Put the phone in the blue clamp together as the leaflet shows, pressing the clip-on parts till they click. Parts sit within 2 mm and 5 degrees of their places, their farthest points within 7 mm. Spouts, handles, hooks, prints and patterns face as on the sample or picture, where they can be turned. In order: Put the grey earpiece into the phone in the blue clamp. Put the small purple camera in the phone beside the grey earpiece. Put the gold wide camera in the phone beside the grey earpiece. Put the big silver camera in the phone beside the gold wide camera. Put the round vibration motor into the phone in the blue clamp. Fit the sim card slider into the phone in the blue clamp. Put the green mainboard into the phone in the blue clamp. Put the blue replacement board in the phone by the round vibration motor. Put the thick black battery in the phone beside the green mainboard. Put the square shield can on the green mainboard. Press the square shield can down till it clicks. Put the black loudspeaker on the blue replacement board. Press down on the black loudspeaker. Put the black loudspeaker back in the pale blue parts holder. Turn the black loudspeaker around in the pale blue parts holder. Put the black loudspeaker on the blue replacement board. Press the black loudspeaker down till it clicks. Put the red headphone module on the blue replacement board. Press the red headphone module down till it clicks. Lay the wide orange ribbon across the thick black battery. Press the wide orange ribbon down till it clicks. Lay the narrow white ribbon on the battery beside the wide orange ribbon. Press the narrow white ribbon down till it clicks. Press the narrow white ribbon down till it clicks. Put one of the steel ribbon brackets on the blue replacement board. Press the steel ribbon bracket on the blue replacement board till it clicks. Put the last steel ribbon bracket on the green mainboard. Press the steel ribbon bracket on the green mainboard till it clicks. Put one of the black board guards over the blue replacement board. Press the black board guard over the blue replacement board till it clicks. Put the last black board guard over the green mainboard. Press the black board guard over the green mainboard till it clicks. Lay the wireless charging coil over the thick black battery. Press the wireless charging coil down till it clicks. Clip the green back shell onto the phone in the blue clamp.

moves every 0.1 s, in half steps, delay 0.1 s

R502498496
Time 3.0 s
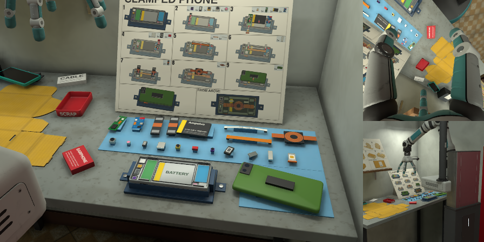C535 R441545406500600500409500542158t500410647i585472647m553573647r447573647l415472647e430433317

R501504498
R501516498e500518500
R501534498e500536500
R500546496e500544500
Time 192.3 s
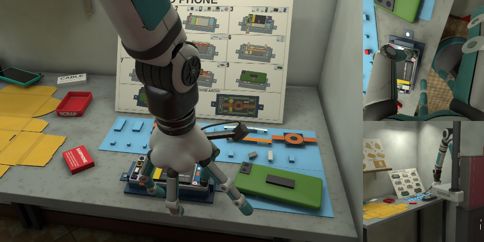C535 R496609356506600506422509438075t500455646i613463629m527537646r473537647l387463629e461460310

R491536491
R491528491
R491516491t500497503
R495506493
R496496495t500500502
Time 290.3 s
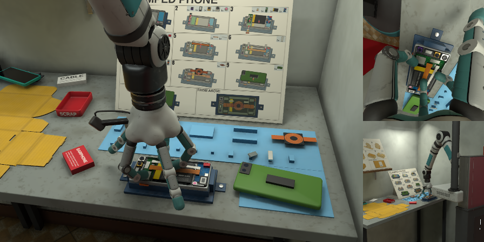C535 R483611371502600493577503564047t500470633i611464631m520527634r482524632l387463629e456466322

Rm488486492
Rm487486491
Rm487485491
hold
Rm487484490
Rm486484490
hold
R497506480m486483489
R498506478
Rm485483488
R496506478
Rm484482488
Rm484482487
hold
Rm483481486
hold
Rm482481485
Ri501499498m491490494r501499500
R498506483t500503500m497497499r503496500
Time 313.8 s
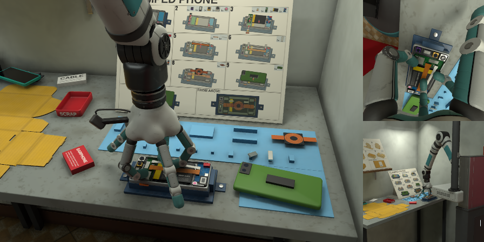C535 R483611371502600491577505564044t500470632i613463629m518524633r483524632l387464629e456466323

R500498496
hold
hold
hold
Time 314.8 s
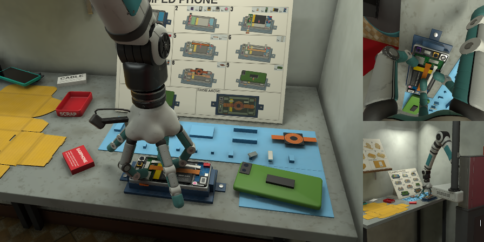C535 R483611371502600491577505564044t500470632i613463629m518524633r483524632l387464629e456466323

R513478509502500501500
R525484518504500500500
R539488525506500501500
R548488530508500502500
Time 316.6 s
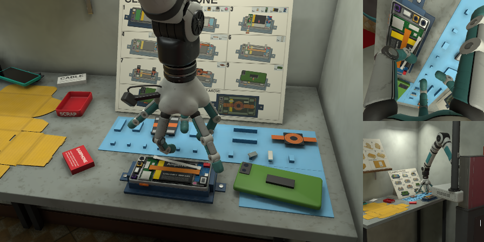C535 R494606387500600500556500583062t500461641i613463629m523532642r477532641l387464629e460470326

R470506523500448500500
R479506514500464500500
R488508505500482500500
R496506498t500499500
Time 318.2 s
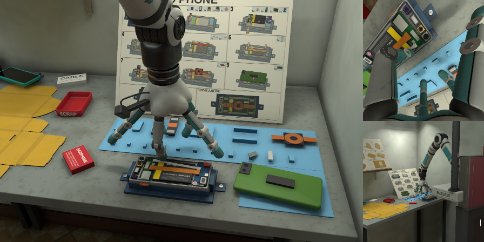C535 R488609390500600500525500597076t500454646i613463629m527537647r473537646l387464629e458471328

R499498493
hold
Rt500499501
Rt500498501
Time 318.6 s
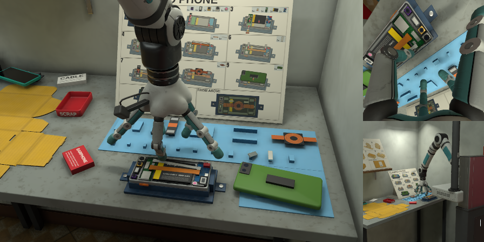C535 R488608390500600500525500597075t500456646i613463629m527537647r473537646l387464629e458470327

hold
Rt500497501
hold
hold
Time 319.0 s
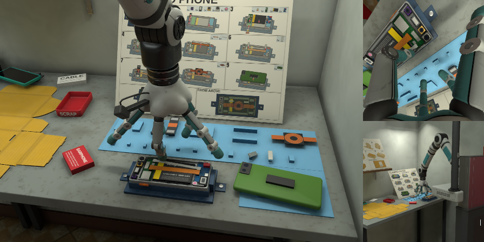C535 R488608390500600500525500597075t500456646i613463629m527537647r473537646l387464629e458470327

R500498500t500499500
R501496503t500504496m498497497r502497498
R501492503t500508491m496494493r504494494
R502486501t500511488m494492490r506492490
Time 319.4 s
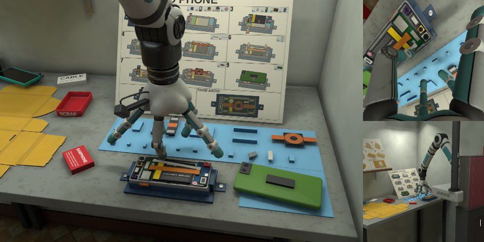C535 R488608390500600500525500597071t500458644i613463629m526535645r474536645l387464629e458471328

R502484496t500511490m494491489r506491489
R503488490t500510494m494491492r506492492
R504494484m494491496r506492496
R507498479500502500500m493492499r506491499
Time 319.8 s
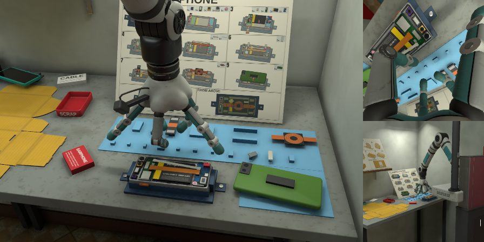C535 R488606390500600500525500597044t500471633i613463629m518524633r482525634l387464629e458469326

R508500472t500502500m493492500r506491499
R507500470500502500500t500503500m495494500r506491499
R507500470500502500500t500504500m497495499r504495499
R507502470500502500500t500504500m497496500r503496500
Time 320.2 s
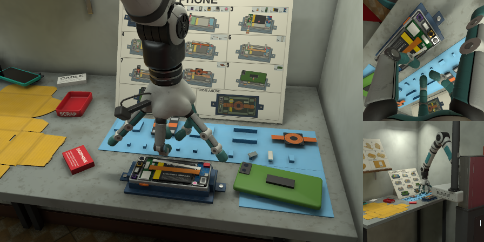C535 R489606384500600500526500597026t500475633i613463629m511516633r489515633l387464629e458468324

R508502472500502500500t500505500m498497500
R507500474500502500500t500505500r501499500
R506500480500502500500t500505500
R504500484t500501500
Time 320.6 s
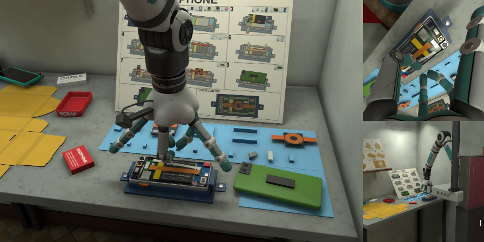C535 R491607379500600500528500596017t500481633i613463629m509513633r491512633l387464629e459466321

Rt500502498i499501501m498498498r502498498l501500501
Rt500501500i499500500m500500499r500501500l500499500
Rt500502499m499499499r501499499l500500501
Rt500504498i496501503m498497498r502497498l504501504
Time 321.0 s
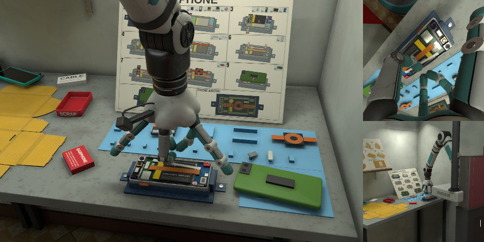C535 R491607378500600500528500596015t500483632i612464630m508512632r492512632l387463629e459466321

Rt500506496i495502504m497495496r503495496l506502505
Rt500500501i501500499m501501501r499501501l499500499
Ri503499498m502503502
Rt500497503i503499498
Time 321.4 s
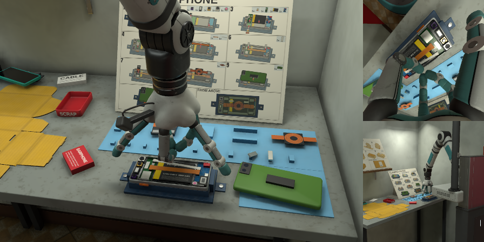C535 R491607378500600500528500596011t500486631i611464630m508510631r492511631l389464631e459466321

R499500497i502499499
R498508495500502500500
R496516491500504500500
R496520491
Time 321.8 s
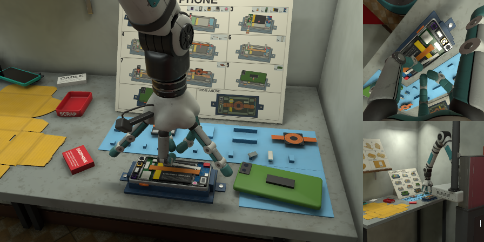C535 R491608377500600500529500596014t500485632i613463629m509512632r491512632l387463629e459466321

R497520494500502500500i501500499
R497516496
R499510497
R501504498
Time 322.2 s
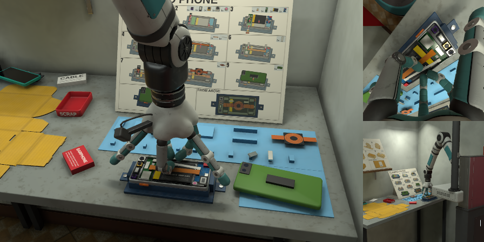C535 R490612376500600499530501595014t500485632i611464631m509512632r491512632l387463629e460468323

R501502498
hold
hold
Rt500502501m498498500r502498500
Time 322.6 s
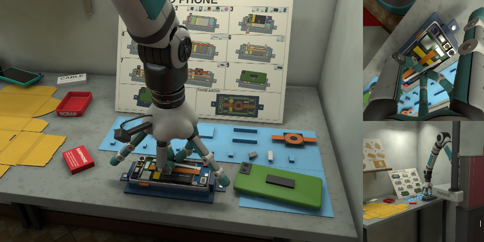C535 R490612376500600499530501595014t500485631i611464631m509512632r491512632l387463629e461468323

Rt500504501m497497500r503496500
Rm497496500
Rt500504501m501500500r503496500
Rt500504501m501501500r503496500
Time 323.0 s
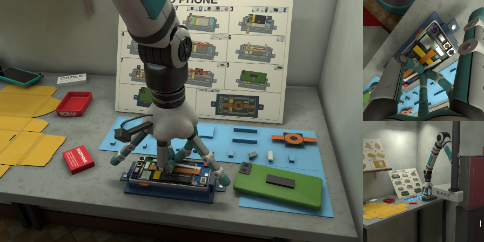C535 R490612377500600500530500595007t500489632i611464631m507510633r493509632l387463629e461468323

Rt500504501
Rt500500499i501500499m498499499r501499499l501500500
Rt500501498i499500501m497497499r501498498l504501503
Ri498501502l506502505
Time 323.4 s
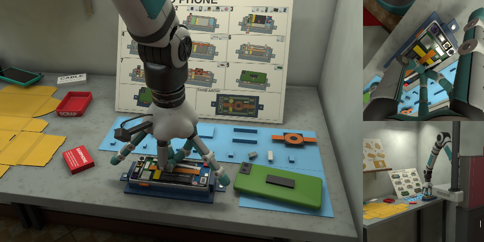C535 R490612377500600500530500595006t500491633i611464631m508511633r494508633l388464630e460468323

Rt500502499i497501502m498497499l504501503
Ri497501502l504501503
Rl504501503
Ri495501504
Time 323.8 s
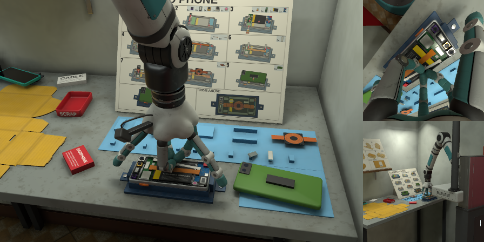C535 R490612377500600500530500595006t500490632i607465634m507510633r494508633l394465634e461468323

R500502496502500501500
R500500496506500501500i495501503l502501502
R500500496509500500500
R500500496509500500500l503501502
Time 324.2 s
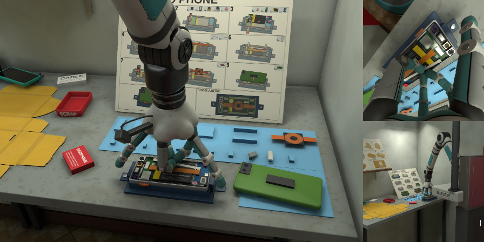C535 R490612377500600503530497595006t500491632i601467638m507510633r494508633l396466636e461467322

R500500496509500500500
R500500496508500502500
R500500496506500501500
hold
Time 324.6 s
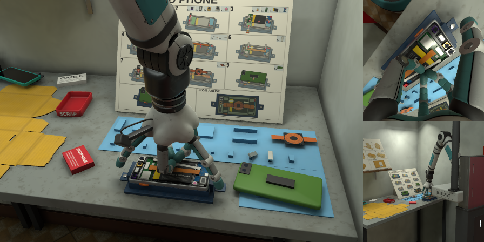C535 R490612377499600508530492595006t500491632i601467638m508510634r494508633l399467638e461466321

hold
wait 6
R499498497m497497497r501497498
R499496497497500501500
R501494498
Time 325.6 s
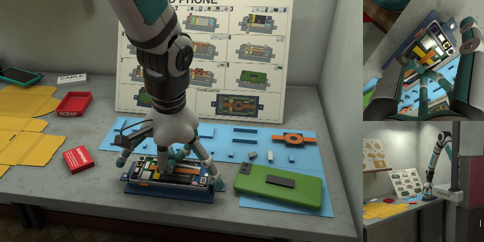C535 R490612377499600509531491595005t500491632i601467638m507510633r494508633l399467638e461466320

R503492499496500500500
R503492499495500502500
Rm499499499r502499499
hold
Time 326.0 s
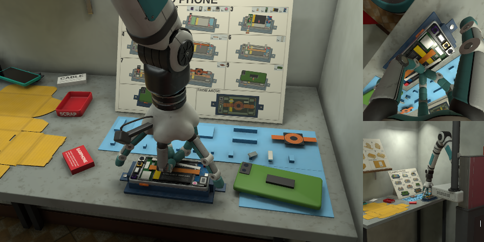C535 R490611376499600506531495595003t500491632i601467638m506508632r493506632l399467638e461466321

hold
Rt500500501i512497491m499500501r502500501l488496491
R499498497t500504501m497497501r504497502
Rm496497501r504496503
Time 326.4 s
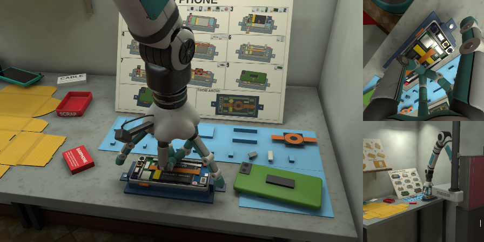C535 R490611376498600505531495595002t500492632i607465634m507508633r494506633l393465634e461466321

Ri503499497m495495501r504496501
Rt500502498i499500500m496498497r504497497l500500499
Rt500504497i495501504m496497496r505496497l503501502
Ri496501503l504501503
